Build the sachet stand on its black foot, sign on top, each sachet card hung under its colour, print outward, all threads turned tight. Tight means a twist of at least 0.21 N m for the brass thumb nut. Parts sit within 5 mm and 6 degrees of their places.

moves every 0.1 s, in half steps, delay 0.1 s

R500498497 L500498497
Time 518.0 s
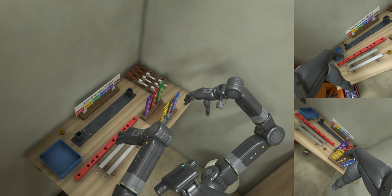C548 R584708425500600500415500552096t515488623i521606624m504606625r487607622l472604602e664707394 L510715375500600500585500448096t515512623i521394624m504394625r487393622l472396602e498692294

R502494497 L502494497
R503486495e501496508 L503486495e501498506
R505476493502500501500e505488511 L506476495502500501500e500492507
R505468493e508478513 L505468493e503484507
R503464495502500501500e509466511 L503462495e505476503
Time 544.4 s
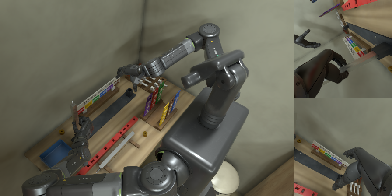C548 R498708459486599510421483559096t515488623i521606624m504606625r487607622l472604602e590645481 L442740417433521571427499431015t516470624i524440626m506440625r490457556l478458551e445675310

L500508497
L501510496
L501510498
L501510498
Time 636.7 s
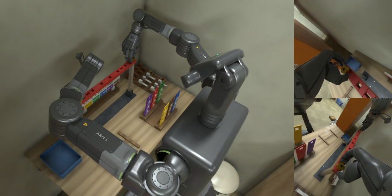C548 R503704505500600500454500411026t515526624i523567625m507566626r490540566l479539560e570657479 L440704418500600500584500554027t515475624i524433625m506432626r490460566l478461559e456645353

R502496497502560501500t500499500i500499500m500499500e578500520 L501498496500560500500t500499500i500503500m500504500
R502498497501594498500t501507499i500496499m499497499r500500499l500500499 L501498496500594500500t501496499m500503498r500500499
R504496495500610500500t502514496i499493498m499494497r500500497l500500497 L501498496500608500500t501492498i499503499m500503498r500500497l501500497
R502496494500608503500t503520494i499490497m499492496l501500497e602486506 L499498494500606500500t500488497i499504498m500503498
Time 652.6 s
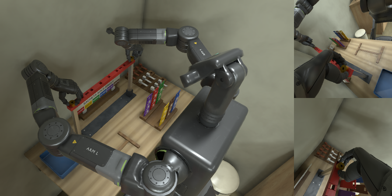C548 R503705505500600500565500576020t515529624i524565626m506562624r490542556l478542551e565649478 L440705418501600500406501466020t515471624i524437625m506435625r490457556l478458551e451659345

Lm500506498
Rt503510498 Lt500490497i499505498
Rt503507499i498492498
Rm500500501 Lt500491497m500505498
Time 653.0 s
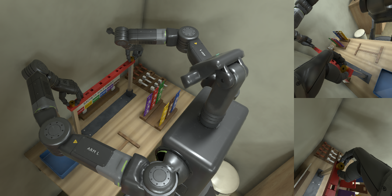C548 R503705505500600500564500576021t516528624i524565626m506563624r490543556l478542551e565649477 L440705418500600500406500466021t515471624i524437625m506435625r490457556l478458551e451659346

R502494497t503508498 L501496496t500490497
Ri499493498 Lt500488497m500506498
R502494497t502507498m500499499
Li499506499
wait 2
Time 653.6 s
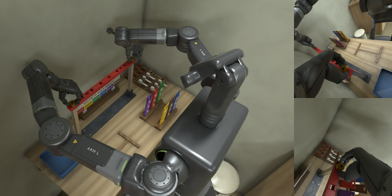C548 R504704505501600500564500576021t516528624i524565626m506563624r490543556l478542551e565649478 L440705418500600500406500466020t515471624i524437625m506435625r490457556l478458551e451659346

Rt501505499i499495499 L504494495502498501500t500492498i500504499m500504499
R500494497500490500500t500501500i500499500e503488500 L504494495500488503500t500498500i500501500m500501500
R500494497500456500500t500499500i500501500m500501500e529478508 L501494496500454503500t500501500i500499500m500499500
R501494498499418502500t500498500i500501500m500502500 L501496496500418500500t500501500i500498500m500499500
R504496495499398502500t500498500i500502500m500503501 L502496494501398498500t500501500i500497500m500498500
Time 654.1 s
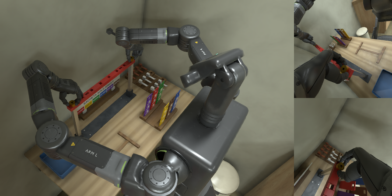C548 R503704505501600500548500588024t516526624i524566626m506563624r490543556l478542551e572646479 L439704418499600500415499448023t515473624i524436625m506433626r490457556l478458551e447660335

R504496495500396500500t500498500i500503500m500503500 L504496495503394500500t500502500i500497500m500498500e479494400
R501498498500400500500m500503500 L502498497503398500500t500503500i500497500m500497500
R500498500500406500500i500502500 L501500498503406500500
R500498500499412502500i500502500m500502501r500500503l500499501 L501500498501412498500e496464459
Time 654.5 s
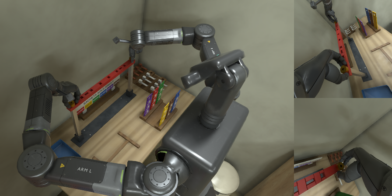C548 R504704505501600500480500598029t516524624i524569626m506567624r490543556l478542551e590647482 L440704418499600500469499405029t515475624i524433625m506430626r490457556l478458551e443657318

R500498500499414502500m500502501r500499504l501498505 L501498498501414498500i500499500r500500501
R501498498500418503500t499500500i500500499r500498507l500498504e552506498 L502498497501416498500r500501501l500501501e502476491
R501498498500418503500l501498504 L502498497503416500500r500501502l500501502
R501498498500416500500m500501500r500500503l501498503 L500498497500414500500m500501499l500501502
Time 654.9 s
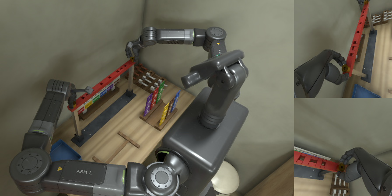C548 R504704505501600500428500570030t515524624i524570626m506569625r490541561l478540555e601649481 L440704418500600500528500404031t515476624i524431625m506429626r490458557l478458552e443652316

R498498499500416500500r500500502l501499503 L500498500500414500500i500499500r500501506l501502505
R500498500500416500500r500500502 L500496500502416501500r500500504
R501498498499416502500 L501498498502416501500r500501503l500500503
R501498496500412500500l500501501e470532502 L501498498500412500500r500500502l500500503e512490570
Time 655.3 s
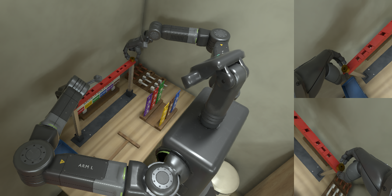C548 R504704505501600500402501518031t515524624i524569625m506570625r490541565l479538558e602652481 L440704418499600500576501436031t515476624i524431625m506431625r490459562l479461556e444651325

R499498494500410500500r500499501 L501498498501410498500r500500502l500500502
R501498496500402500500l500501501 L500498497500404500500r500500502
R500498497500398500500 L500500497500398500500r500500502l501500501e529504590
R498496496500392500500 L502500497498394499500e539496596
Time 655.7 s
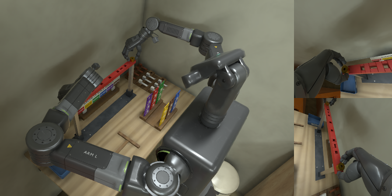C548 R504704505500600500410501456031t515524624i524569625m506570625r490540566l478539559e589657482 L440704418499600501600501494031t515476624i524430625m506431625r490459564l478461558e449650341

R499498494500392500500 L502498497498392499500r500500502e546472591
R501494493499418502500 L502498497500418500500r500501501e540464569
R502494494500458500500 L501494496502458501500
hold
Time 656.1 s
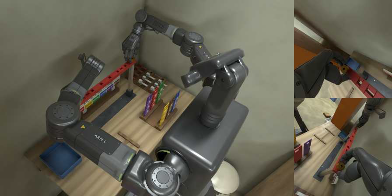C548 R503704505499600499454499411031t515524624i524569625m506570625r490540566l478539559e569657479 L440704418499600500584501555031t515476624i524430625m506431625r490460566l479460559e456645354

hold
hold
hold
hold
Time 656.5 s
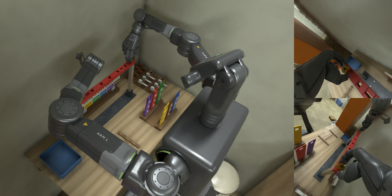C548 R504704505500600500455500411031t515524624i524569625m506570625r490540566l478539559e569657479 L440704418499600501583500556031t515476624i524430625m506431625r490460566l479460559e456645354

R500500497 L500500500
R500500497 L501500498
hold
hold
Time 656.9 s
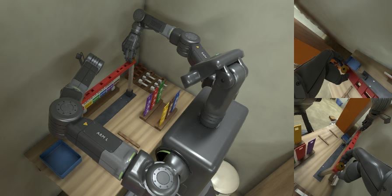C548 R503704505500600500455500411031t515524624i524569625m506570625r490540566l478539559e568657479 L440704418499600500583500556031t515476624i524430625m506431625r490460566l479460559e456645354

L500498497
hold
Rt500503500i500498500m500497500 Lt500497500i500504500m500503500
Rt500505500i500496500m500495500 L500498497500502500500t500495500i500505500m500504500
R502498497502502501500t500505500 L500498497498504499500i500506500m500504500
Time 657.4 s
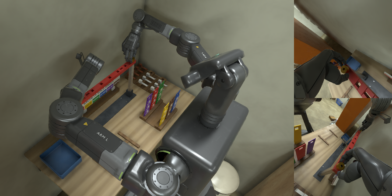C548 R503704505500600500455500411028t515525624i524569625m506568625r490540566l478539559e568657479 L440704418499600500583500556028t515475624i524432626m506432625r490460566l479460559e456645354

R502498497502512501500t500505500i500496500m500496500 L498498496498514499500t500498500m500504500
R502498497500530500500t500501500i500499500m501500500e540498511 L500498497501530498500t501495498i499502499m500502499
R502498497501564498500t501507498i499497499m500497499r500500499l501500499 L501500496501564498500t501487496i499505498m500504498r500500497l500500498
R502498497501596498500t502514496i499494498m500495498r500500497l501500497 L499498494500596500500t501480494i498508497m500507497
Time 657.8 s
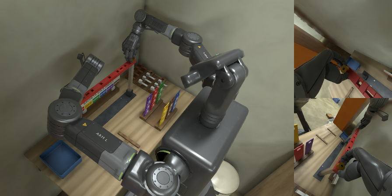C548 R503704505500600500443500418023t514528625i524566625m506565625r490540566l478539559e577656481 L440704418500600500591500542022t516473624i524436625m506435625r490460566l479460559e453644349

R504496495502610501500t503519494i499491498m499491497e621492513 L499498494500610500500r500500497l501500497e464488409
R502496494500608503500i499491497m499491496r500500497 L501498496502608501500i499509497m500508497r500500497
R499496494500600503500t503518494i498489497m500490496r500500497l501500498 L499498494503598500500r500500497l501499498e476494416
R498496496500590503500l501501498 L498498496501590498500r500500497l500500498
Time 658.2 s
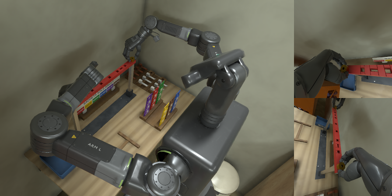C548 R504705505501600501403501477020t514530624i524566625m506564625r490540563l479539556e598654482 L440705418500600500595500470020t516470624i524436625m506435625r490460562l479460556e446642331

R497496498500584503500m500491497r500500497l500500498 L497498498501584498500r500500497l500500498
R500496497500586503500t503516495i499492498m499493497r500500497l500500498 L498498499500584500500
R500496497500586500500t503514496i499493498m499494498l500500498 L500498497503584500500t499482495r500499497l500499498e494502452
R500496497500584500500t503515496i499492498r500501497l500501498 L500498497503584500500
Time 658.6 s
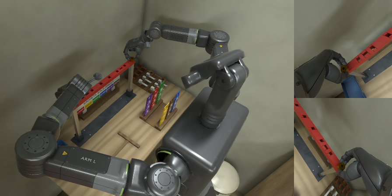C548 R504705505500600501407500536020t514530624i524566625m506564625r490540559l479540554e603652481 L440705418500600499562499422020t516471624i524436625m507435624r490460559l479460554e444644320

R500496497502582501500t503517495i499491498m500492497l500501498 L500498497503582500500
R500496497502580501500t503519494i498490497 L498498499501578498500i498508498r499499499l500499498
R500496500500580500500r500501499l500501499 L498498499500578500500
R500496500500580500500t503518494 L498498499502580501500e497556513
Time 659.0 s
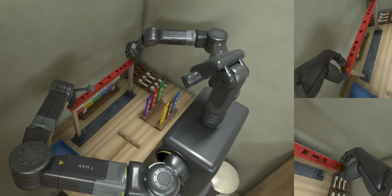C548 R504705505500600500440500580020t515530624i524566625m506564625r490541557l478541552e597651482 L440705418501600499511499401020t515470624i524436625m507435624r490459557l478459552e443648316

R500496497500582500500r500502499e433492499 L500498497502580501500t500483494r500498499e500570530
R500496497500588500500 L500498497500586500500
R500496497501598498500 L500498497500598500500
R501498498500608497500e397500483 L500498497500608500500
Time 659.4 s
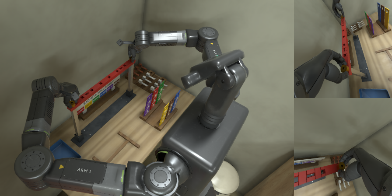C548 R503705505499600500495500600020t515530624i523566625m506564625r490542556l478541551e582650481 L439705418500600499455499411020t515470624i524436625m507435625r490457556l478458551e444659325

R502496497498612499500 L501498498500612500500
R502496497500600500500e408498475 L502498497502600501500
R504496495501562498500 L504498498502562501500
Rt504518495r499501500 L502496497500524500500
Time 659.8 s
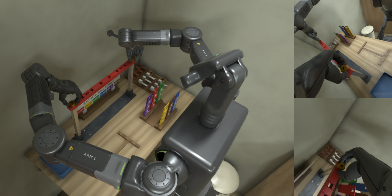C548 R503705505500600500561500579020t514530624i523565625m506564625r490543556l478541551e566650478 L439705418501600500408501462020t515470624i524436625m507435625r490457556l478458551e451659345

Rt505513497i499493499m500494498
Rt505515496i499492498m500493497
Rt505517495i499491498m500492497
Ri499491497
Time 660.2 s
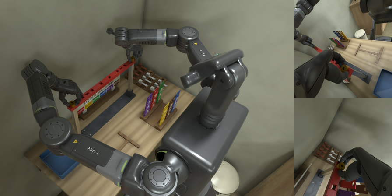C548 R504705505500600500564499577020t514530624i524566625m506564625r490543556l478541551e566650478 L440705418501600500406501466020t516470624i524436625m507435624r490457556l478458551e451659346

Rt504516495
R501494498m499493497 L501496496t498483494
Rt504515496i498492498
R502494497
hold
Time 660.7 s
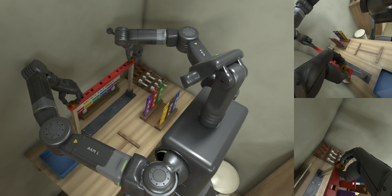C548 R504705505500600500564499577020t514529624i523566625m505563625r490543556l478541551e566650478 L439705418501600500406501466020t515470624i524436625m507435625r490457556l478458551e451659346

hold
R501494498499500502500t504514496i499492498m500495498 L504496495500498503500t498485496
R500494500499492502500t502506498i500497499m500498499e503486500 L505494496500490503500t499493498i500504499m500503499
R500494500499454502500t499500500i500501500m500501500e534472509 L504496495500452503500t500501500i500499500m500499500
R501494498500412500500t500499500 L502496494502412501500
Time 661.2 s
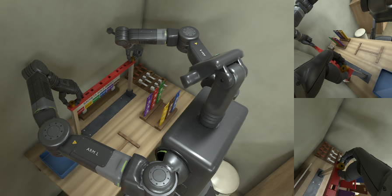C548 R503705505500600500560500580021t515529624i524566625m505563625r490543556l478541551e568647478 L440705418499600500408499460021t515472624i524436625m507435625r490457556l478458551e449659341

R504494495500390500500t499499500i500502500m500502500 L503496492502390501500t501501500i500497500m500498500e467498383
R504496495500388500500t499499500i500503500m500503500 L504496495503388500500t501502500i500497500m500499500e478482397
R502498497500396500500t500497500i500504500m500504500 L501498498503396500500i500497500m500499500e487466422
R498498499502408501500t500497500 L500498500503408500500m500499499
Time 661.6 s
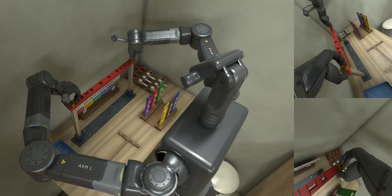C548 R504704505501600500491500600026t514527624i524569625m505566625r490543556l478541551e587646481 L440704418499600499458499409026t515473624i524433625m507431625r490457556l478458551e443656320

R498502499499414502500i500501500m500502500r500499502l500499501 L501500498501414498500t500501500
R498500499499418502500i500499500 L501498498503418500500t500501500i500499500m499500500r500501502l500501502
R501498498499420502500m500501500r500500503l501498503e533510500 L502498497503420500500t500502500r500502504l500501503e501492496
R501496498500428503500r500500503e526504500 L501498498503428500500i500499500m500500501r500501503l501502506e499518507
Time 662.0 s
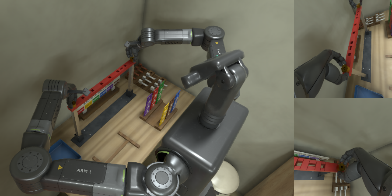C548 R503704505501600500437501577030t514524624i524570626m505569625r490542558l478540552e599649481 L440704418499600500516500401028t515474624i524432625m506431625r490458557l478459552e443651315

R501496498500456503500l501499502 L498496499503454500500i500499500r500501506l500500504
Rl500500501 L498498499l500501502
Rr500499501l500500501 Lr500501505l500500502
hold
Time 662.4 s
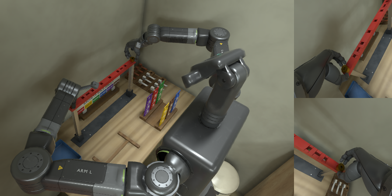C548 R503704506500600500419500558030t514524624i524570626m505569625r490542560l478539555e602649481 L440704418499600501542501409030t515476624i524431625m506430625r490459563l478460556e443653316

Rr500499501 Lr500500502
Ll500500502
R502498497 L502498497r500500501
R502500494 L504498495498500499500
Ll501500501
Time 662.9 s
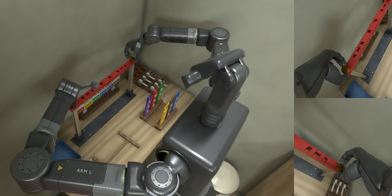C548 R504704505500600500419500558030t514524624i524570626m505569625r490541561l478539555e602649481 L440704418499600501542501409030t515476624i524430625m506430625r490460566l478460559e443653316

Rm501500500r500500502l501500502 L501498496500500500500l501501501
R501496498t501500500r500499503l500500503 L500498497
Rm501501500r500499503
Rt501501500i500498500m500500501r500499503l500500503 Li500501500m500501500
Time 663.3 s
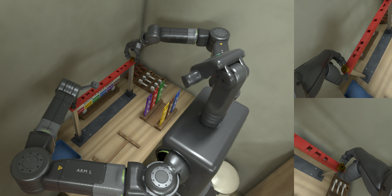C548 R504704505500600500419500558030t515524624i524570626m506569625r490540564l478539558e602649481 L440704418500600500542500409030t515476624i524430625m506430625r490460566l479461560e443653316

Rt500505500i500495500m500496501 Lt500496500i500504500m500505500
Ri500495500
Rt500505500i500494500m500494500 Li500505500m500505500
Rt500502499i500498499m500498499 Lt500497501i500505500m500505500
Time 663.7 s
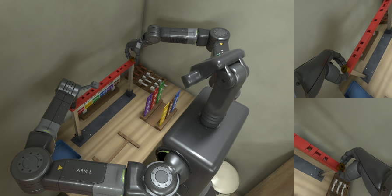C548 R504704505500600500419500558023t515527625i524565626m506565626r490540566l478539560e602649481 L440704418500600500542500409024t515473624i524434625m507434626r490460566l479461560e443653316

Rt501517495i499492497m500493496r500500498l501500498 Lt500499500i499501500m500502499
Rt503530489i498487495m499488494r500500497 Lt501484495i499507497m499507496r500500498l500499498
Rt504534485i497484494m499485493l501501497 Lt503470488i498513495m499513493r500500497l501500497
Rt504534485i497483494r500500497l501500497 Lt504468487i498516495m499515493
R500496497500508500500t504533486i497482494m500484493r500500497 L501496496500508500500t504468486i497517494m499517493r500500497l501500497
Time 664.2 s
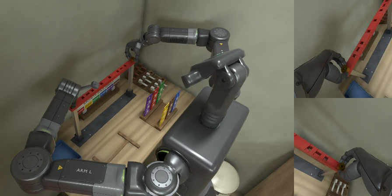C548 R504705505500600500419500558019t515530624i523564625m506564624r490540563l479540557e602649481 L440705418500600500542500409019t515470623i524436625m506436625r490460564l479461557e443653316

R501496496500520500500t504531487l500500498 L502496497500520500500r500500497
R501496496500528500500t504530488i498483495m499485494r500500497l500500498 L501496498500528500500t504470487i497516494m500516493l500500497
R500496497503530500500t504525490i498487495m499488495l500500498 L500498497500530500500t503472488i498515494m501514493r500500497l500500498
R500496497501530498500t504517494i498491497m499492497r500501497l500501498 L501498496500530500500t502474489i498514495m501513494l500500498
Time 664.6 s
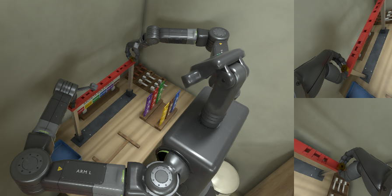C548 R504704505500600500428500569019t513530624i524564625m506564625r490540560l479539554e600649481 L440704418499600500529500404019t517470624i523435625m505437625r490460561l479461555e443654315

R500496497500530500500l500501498 L502498497500530500500t500475490m500512494r500499497l500499498
R501496498500530500500t506520494m500491497r500501498 L502496497500530500500t498476491i498514496m500511495l500499498
R501496498500530500500t506523493i498490497m500490496r500501498l500501498 L502496497500530500500
R501496498500530500500t507526491i498488496m500489495 L502496497500530500500r499499498l500499499
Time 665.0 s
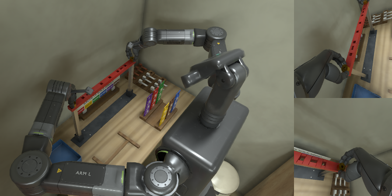C548 R504704505500600500443500582020t513528624i524563625m506563625r490541557l478540552e597649481 L440705418499600500508500400019t519470624i524435625m506437625r490459558l479460552e443655315

R501496498500530500500r500501499l500501499 L501498498501530498500
R501496498501524498500i498489497r499502499 L501498498501524498500t496477491i498513495l500499499
R500496497501516498500t508525491m499489496 L504496498500518500500i498513496m500510496r500498499l500499499
R501496498500512500500 L504496498500512500500
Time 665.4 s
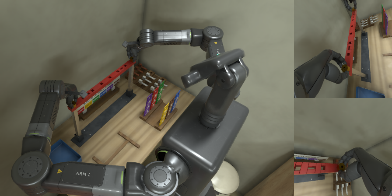C548 R504704505500600500459500591020t512529624i524563625m507563625r490542556l478541551e593648482 L440705418500600500491500400019t518470624i524435625m506437625r490459556l478459551e443657316

R502496497500512500500 L504496498500512500500
R501496498502510501500t509524492i498490496m499490496 L502498497500510500500
R500496497502510501500 L502498497500510500500
R501496498500510500500t509523493i498490497 L504498498500512500500t494477491
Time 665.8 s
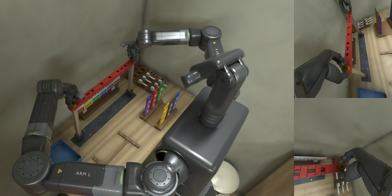C548 R504704505500600500466500594020t512529624i524563625m506563625r490543556l478542551e592648482 L440705418500600500484500401019t519470623i524435625m506437625r490457556l478458551e443658317

R501496498500510500500 L504498498500512500500
R501496498500512500500t510524492 L502496497500512500500
R501496498500512500500 L502496497500510500500
R501498498500500500500 L501498498500498500500
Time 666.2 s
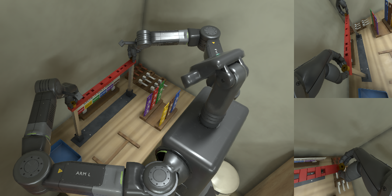C548 R504704505500600500473500596020t513529624i524563625m506563625r490543556l478542551e590648482 L440704418499600501476500403019t518470623i524435625m506437625r490457556l478458551e443659318

L502498497500496500500t493478492
R502498497500496500500
hold
L501498498
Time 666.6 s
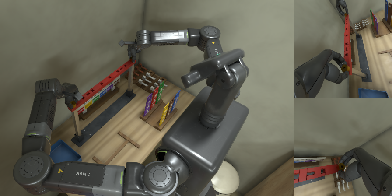C548 R504704505500600500471500596020t514529624i524564625m506563625r490543556l478542551e591648482 L440705418499600501478501402019t517470624i524435625m506437625r490457556l478458551e443659317

Rt509522492m500492496
R500496497500506500500t509522493m500492497 L502498497500506500500t493477491i498512496
R500496497500514500500 L502498497500510500500
R500496497500518500500 L502498497500514500500t493478491
R500498497500520500500 L502498497500514500500t493477491
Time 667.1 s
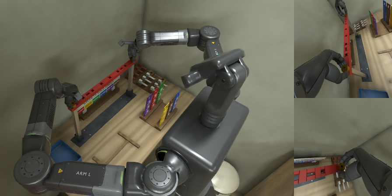C548 R504704505500600500476500597020t514529624i524564625m506563625r490543556l478542551e589648482 L440705418499600501474500403019t517470624i523435625m506437625r490457556l478458551e443660318

R500498497500520500500 L502498497500516500500
R501496498500520500500 L502498497500516500500
R500496497500518500500
R500496497503518500500
